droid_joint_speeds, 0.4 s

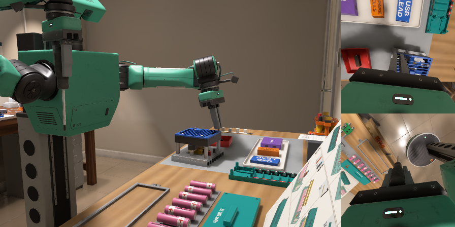R joints 156 71 -116 130 -51 106 -12, 333 -327 304, -1 0 -100, -95 32 1, 29. L joints 87 37 -80 110 77 -92 67, 586 120 112, 25 -4 -97, -9 -100 2, 8. Torso joints 555. Base. Camera 877 -852 309, -43 89 -15, 90 44 -1

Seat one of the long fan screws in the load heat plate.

[0.00, 0.00, 0.00, 0.00, 0.00, 0.00, 0.00, 1.00, 0.00, 0.00, 0.00, -0.01, 0.00, 0.00, 0.00, 0.84, 0.000, 0.000, 0.000, 0.000]
